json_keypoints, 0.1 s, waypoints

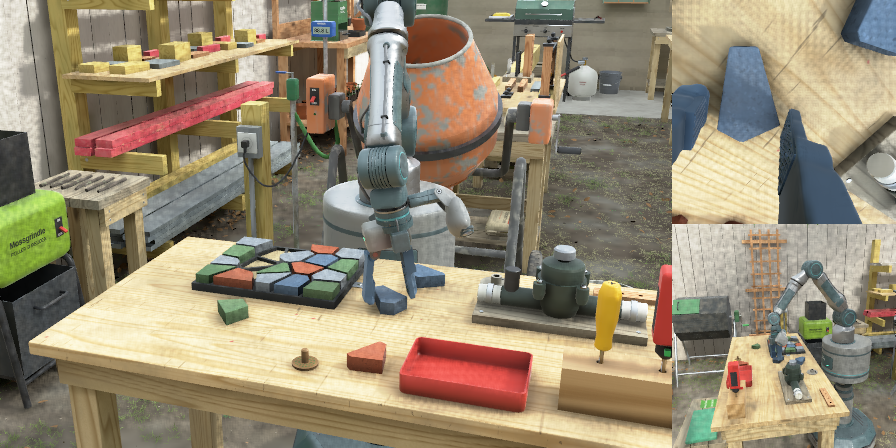R 530 50 37, -5 20 -98, -22 95 20, 66. Base. Camera 1851 46 625, -94 -9 -33, -10 100 -1
{"arm": {"points": [536.2, 26.1, 154.6, 540.0, 8.8, 28.3, 520.7, 90.6, 45.7]}, "base": [0.0, 0.0, 0.000]}

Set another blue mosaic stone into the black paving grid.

{"arm": {"points": [536.3, 25.8, 152.7, 540.2, 8.4, 26.5, 520.8, 90.3, 43.8]}, "base": [-0.4, -0.7, 0.000]}
